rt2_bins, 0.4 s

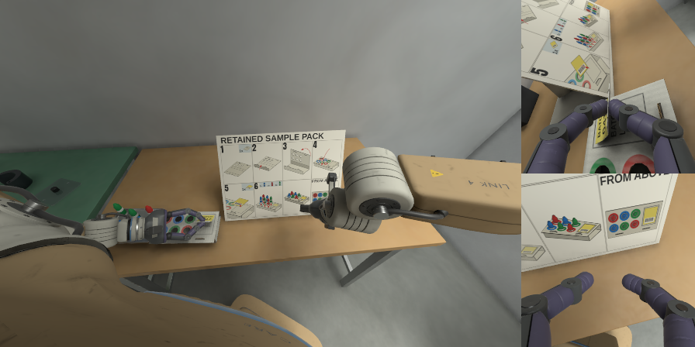R 422 10 126, 52 14 -84, 28 -96 1, 28, tips 0 -23 146, 0 22 146. L 258 332 72, 69 -60 -40, -70 -43 -56, 0, tips 0 7 145, 0 -5 147. Base. Camera 93 39 568, 63 31 -71, 44 -90 0

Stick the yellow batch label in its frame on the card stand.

0 128 128 128 128 128 128 197 128 128 128 128 128 128 128 128 122 101 179 125 254 128 128 128 128 128 128 128 128 128
